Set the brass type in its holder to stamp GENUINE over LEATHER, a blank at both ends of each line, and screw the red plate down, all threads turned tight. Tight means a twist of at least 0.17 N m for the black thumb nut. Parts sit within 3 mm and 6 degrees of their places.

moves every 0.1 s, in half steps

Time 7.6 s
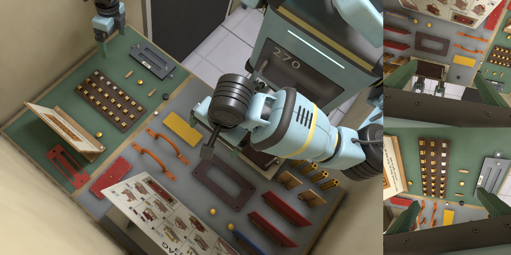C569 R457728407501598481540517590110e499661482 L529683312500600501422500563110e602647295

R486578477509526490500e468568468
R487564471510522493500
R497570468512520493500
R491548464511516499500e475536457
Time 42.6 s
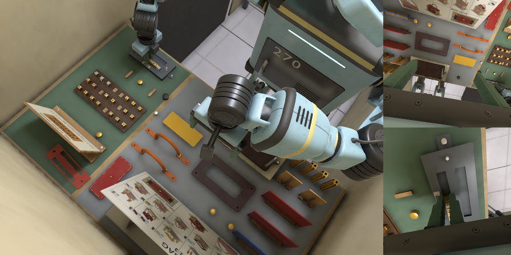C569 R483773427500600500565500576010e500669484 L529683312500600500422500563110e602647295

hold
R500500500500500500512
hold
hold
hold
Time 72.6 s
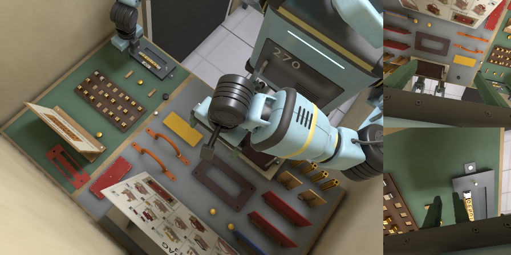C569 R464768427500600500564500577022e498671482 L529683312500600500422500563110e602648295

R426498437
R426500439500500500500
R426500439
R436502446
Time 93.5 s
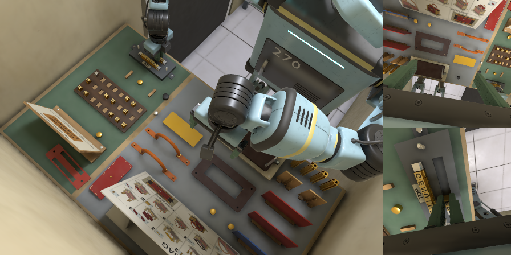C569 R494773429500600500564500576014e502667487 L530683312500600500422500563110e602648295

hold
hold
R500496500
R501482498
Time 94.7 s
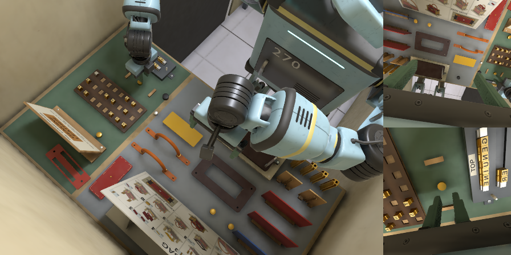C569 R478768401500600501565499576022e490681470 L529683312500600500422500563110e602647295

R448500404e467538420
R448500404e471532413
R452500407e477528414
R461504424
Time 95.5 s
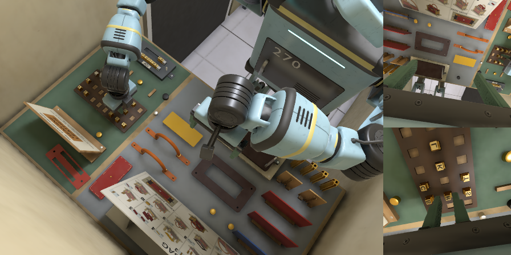C569 R463772372500600501565500576022e482692442 L529683312500600500422500563110e602647295

R499506502498500499500
hold
hold
R500506500
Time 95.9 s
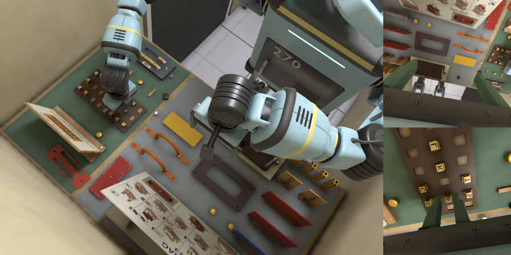C569 R463772372500600500564500576022e483693443 L529683312500600500422500563110e602647295

R500514500
R500516500
R500512500
hold
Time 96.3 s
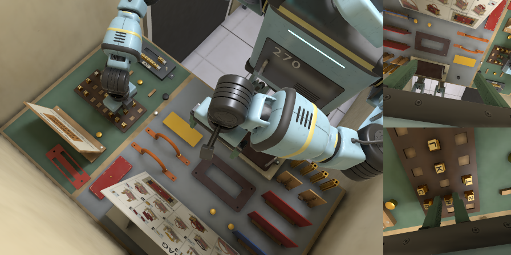C569 R463775372500600500564500576022e483694442 L529683312500600500422500563110e602647295

R499504502
R500502500500500500478
hold
hold
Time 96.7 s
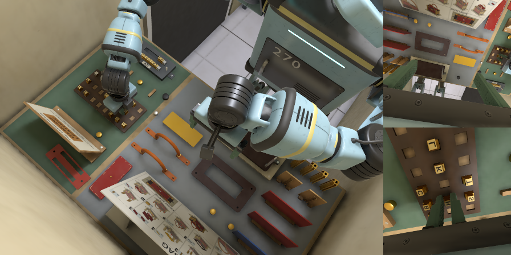C569 R463776372500600500564500576010e483694442 L529683312500600500422500563110e602647295

hold
R499496502
R499484502
R501472502
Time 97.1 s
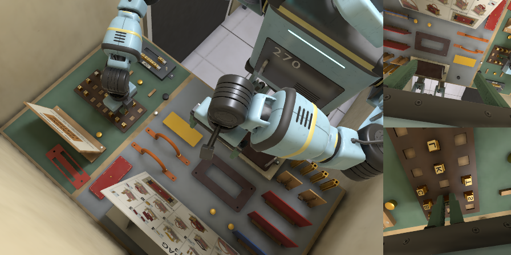C569 R463774373500600500564500576010e483693443 L529683312500600500422500563110e602647295

R507462512
R515462529502500501500
R526476555502500499500
R536492579503500497500
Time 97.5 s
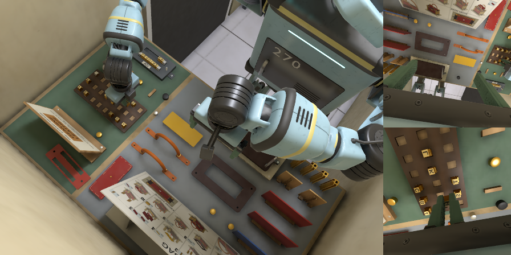C569 R466767379500600501564499576010e484689451 L529683312500600500422500563110e602647295

R541498591504500495500
R545500592505500495500
R545500592
R543500591503500497500
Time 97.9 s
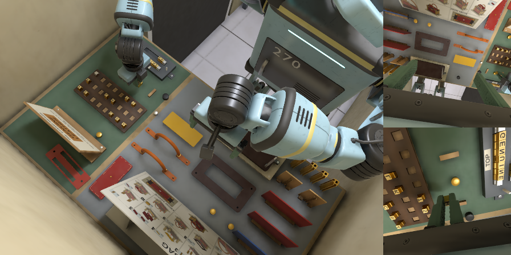C569 R476767400502600503564496576010e489682467 L529683312500600500422500563110e602647295

R542500593505500495500
R542500593
R543500591503500497500
R540500586503500497500e542456551
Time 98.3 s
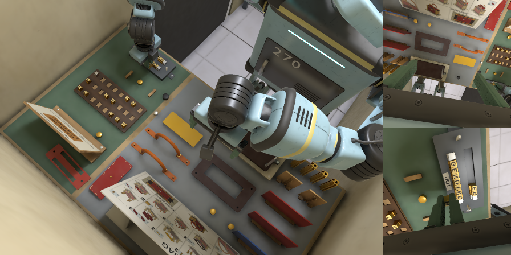C569 R485766420505600506564492576010e497672481 L529683312500600500422500563110e602647295

R530504569503500497500e533470537
R522508546503500497500
R511518526
R504522509
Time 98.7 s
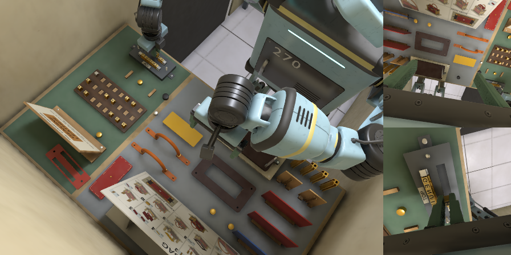C569 R490768432507599508564489576010e502667487 L530683312500600500422500563110e602647295

R501516502
hold
hold
hold
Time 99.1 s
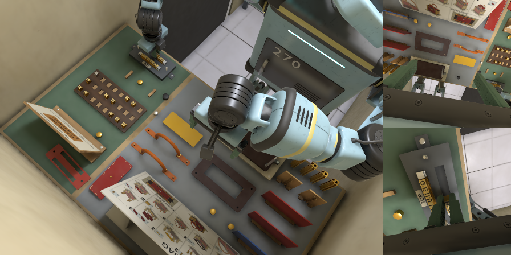C569 R491770432507599508564489576010e501668486 L529683312500600500422500563110e602647295

R501504498
R501508498
R501508498
R501506498
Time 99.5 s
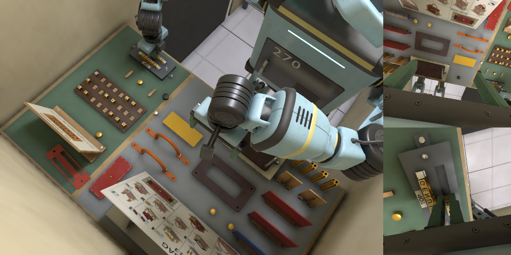C569 R491772432507599508564489576010e501668485 L529683312500600500422500563110e602647295

R499504498
R499504498499500502500
R501504498496500505500
R501506498491500508500
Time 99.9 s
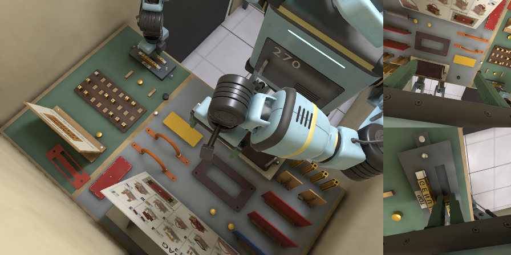C569 R491773431505600506564492576010e501668485 L529683312500600500422500563110e602647295

R500504500489500509500
R502502501490500507500
R502502501493500504500
hold
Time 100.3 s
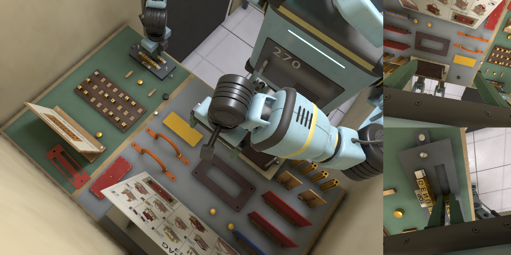C569 R491774431500600499564500577010e503666487 L529683312500600500422500563110e602647295

hold
R500500500502500501512
hold
hold
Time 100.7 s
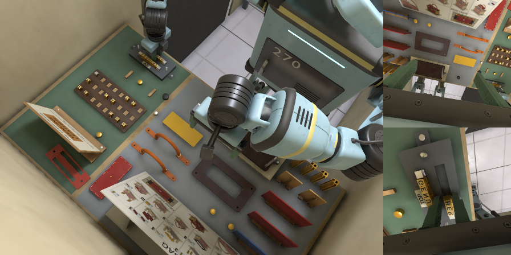C569 R491774431500600500564500577022e503666487 L529683312500600500422500563110e602647295

hold
R500498500
R498484499
R495470495
R482472468
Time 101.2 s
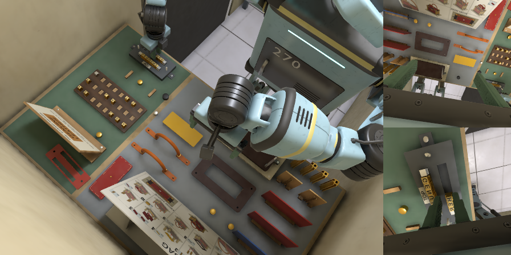C569 R490769430500600500565500576022e504665488 L530683312500600500422500563110e602647295

R466484438
R451494417
R445498409
R444498405
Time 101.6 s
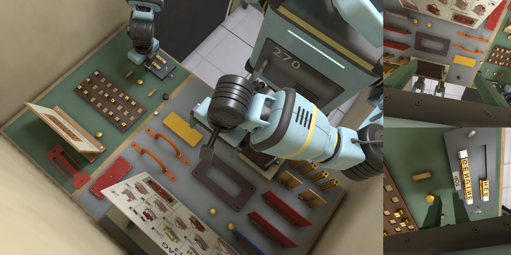C569 R479768412500600501564500577022e496674479 L529683312500600500422500563110e602647295

R444498405498500499500
R444498405
R447500410e466536424
R455502425
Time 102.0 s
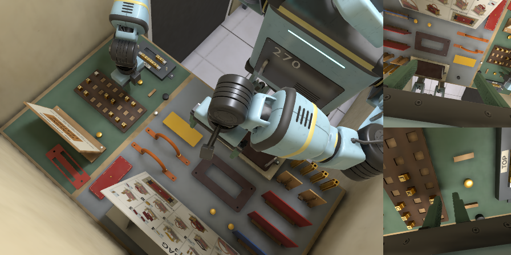C569 R467768391500600500564500576022e487684463 L529683312500600500422500563110e602647295

R466506445
R482518470
R493524488
R499516498
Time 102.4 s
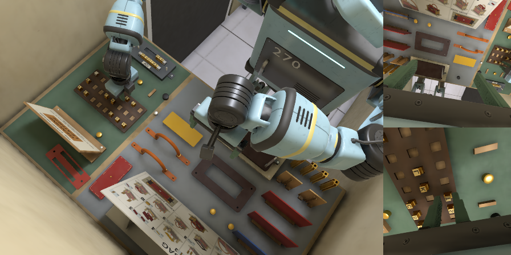C569 R464772386500600500564500577022e484688454 L529683312500600500422500563110e602647295

hold
R499500502
hold
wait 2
R500506500
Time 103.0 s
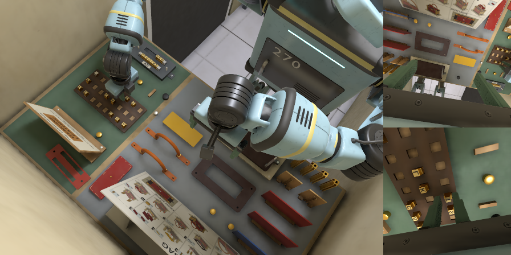C569 R464772386500600500564500577022e484688454 L529683312500600500422500563110e602647295

R500514500
R500516500
R500514500
hold
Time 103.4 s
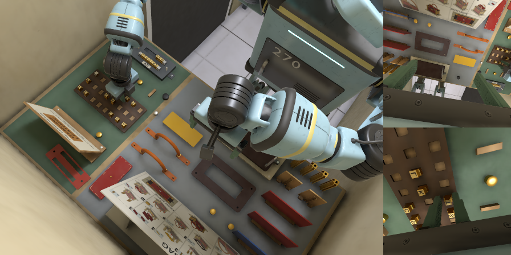C569 R464775386500600500564500577022e484690454 L529683312500600500422500563110e602647295

hold
R500500500500500500478
hold
hold
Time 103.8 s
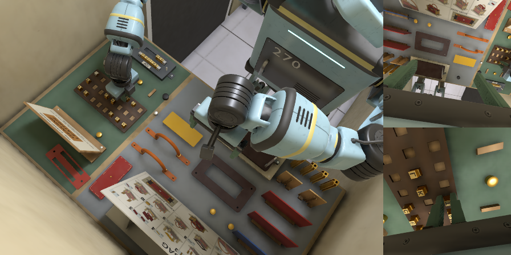C569 R464775386500600500564500577010e484690454 L529683312500600500422500563110e602647295

hold
R500498500
R500486500
R501472502
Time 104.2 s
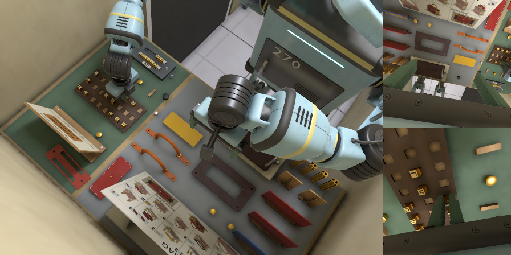C569 R464773386500600500564500577010e485689454 L529683312500600500422500563110e602647295

R507462512
R515462529502500499500
R528476554503500497500
R541492576504500495500
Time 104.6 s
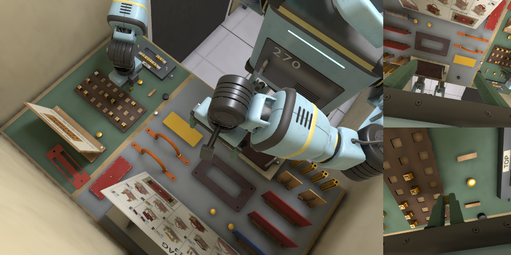C569 R468767395501600501564498577010e486685461 L529683312500600500422500563110e602647295

R545498590505500495500
R545500592505500497500
R545500590505500497500
R547500590505500495500
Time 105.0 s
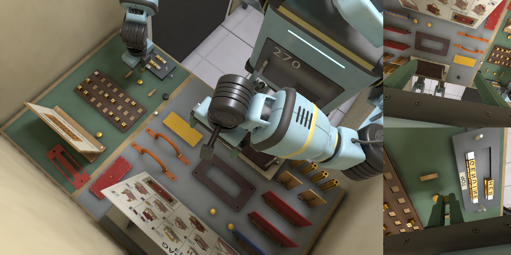C569 R479767415503600505564494576010e493676476 L529683312500600500422500563110e602647295

R545500590505500495500
R542500585504500495500
R535502568503500497500e535472537
R526508547e524486524
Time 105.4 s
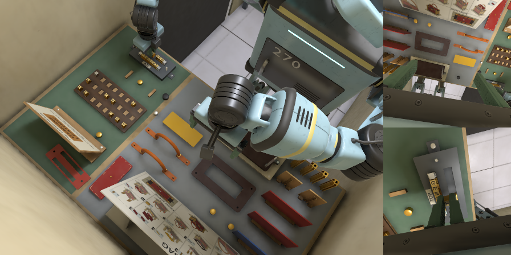C569 R487767432506600507564490576010e502667486 L530683312500600500422500563110e602647295

R512518524502500499500
R503522511
R501516502
hold
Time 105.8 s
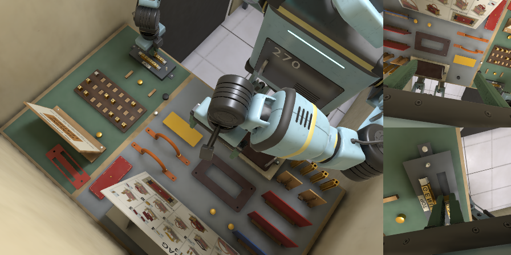C569 R488770434507599508564489576010e502667487 L529683312500600500422500563110e602647295

hold
hold
R501504498
R501508498
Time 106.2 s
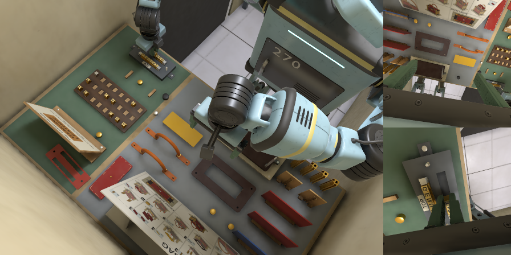C569 R489771434507599508564489576010e502667487 L529683312500600500422500563110e602647295

R500508500
R500506500
R499504498
R497504497498500501500
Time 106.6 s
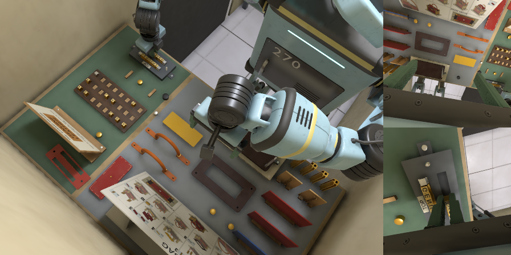C569 R488772433507599508564489576010e501668486 L529683312500600500422500563110e602647295

R499504498495500505500
R500504500491500508500
R502504501489500509500
R502504501490500507500
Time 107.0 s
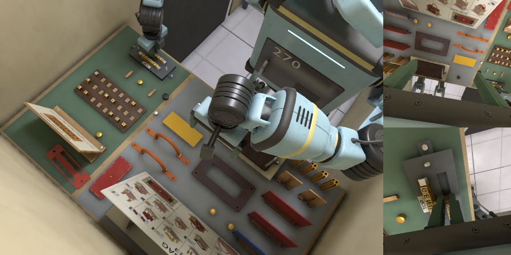C569 R489773434501600501564498577010e503666487 L530683312500600500422500563110e602647295

hold
hold
hold
R500500500500500500512
hold
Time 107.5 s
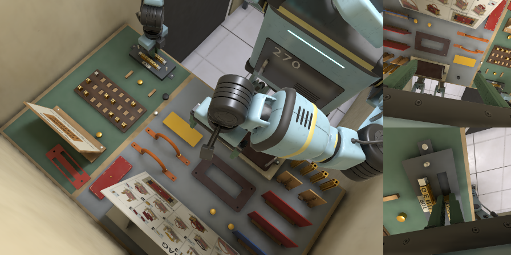C569 R489773434500600500564500577010e504666488 L529683312500600500422500563110e602647295

hold
hold
R501492498
R501478498
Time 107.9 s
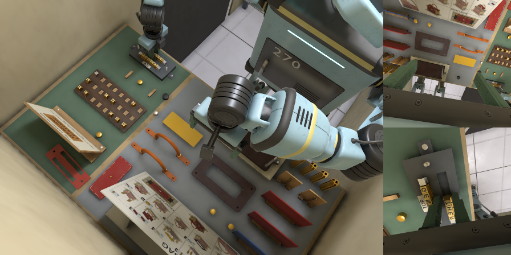C569 R489773433500600500564500577022e504665488 L529683312500600500422500563110e602647295

R496472484
R486476461
R477486435
R470496417
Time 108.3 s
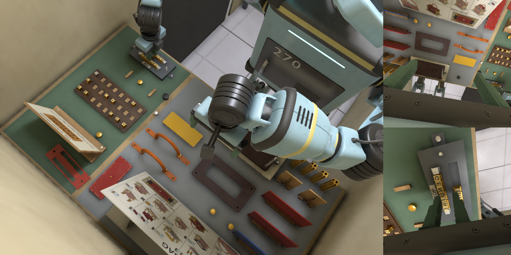C569 R486768425500600500564500577022e501668486 L530683312500600500422500563110e602647295

R466500407
R467498403
R467498405
R467500405
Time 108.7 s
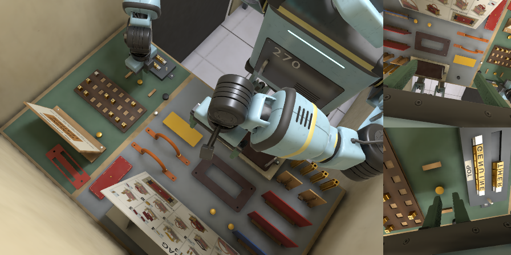C569 R478768404500600500564500577022e491679472 L529683312500600500422500563110e602647295

R466500407
R467498405e469532420
R467498405
R467498405
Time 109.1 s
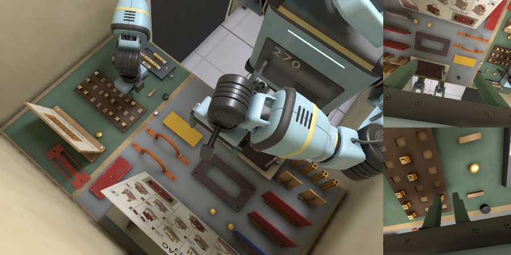C569 R471768383500600500564500577022e484687455 L529683312500600500422500563110e602647295

R468500408
R468500410
R472502423
R480508445
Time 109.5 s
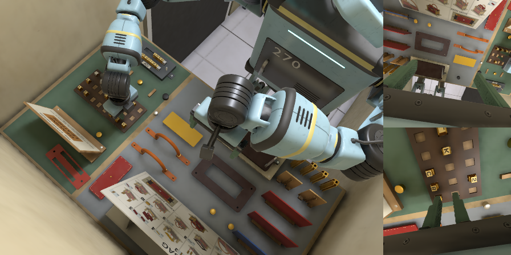C569 R464768364500600501564500577022e482693436 L529683312500600500422500563110e602647295

R488514468
R494522486
R497520497
R500510500
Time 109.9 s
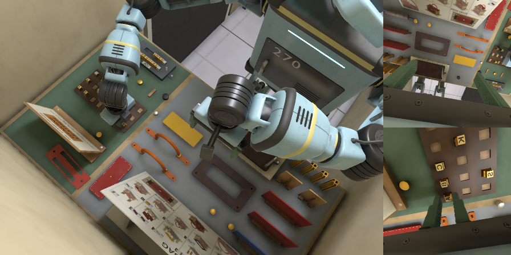C569 R462772359500600501564500577022e482695430 L529683312500600500422500563110e602647295

R500502500498500499500
hold
R500500500
R500504500
